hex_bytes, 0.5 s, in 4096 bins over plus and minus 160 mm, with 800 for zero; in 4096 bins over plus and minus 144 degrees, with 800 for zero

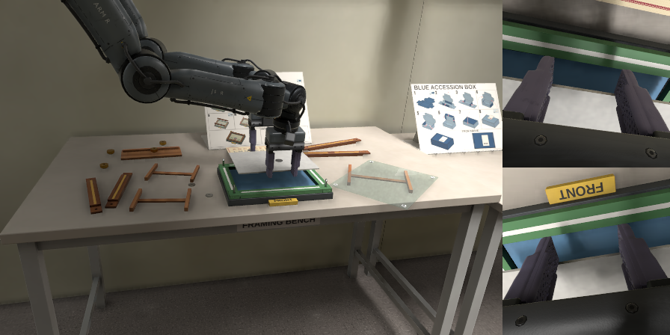R 94 398 983, -2 100 9, -98 0 -21, 60. L 51 398 1179, 2 100 -8, 98 0 21, 61. Base. Camera 485, 1 37 93, 100 -3 0

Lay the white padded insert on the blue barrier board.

8017F78038008008005DA7FC8117FF800800800598800800800
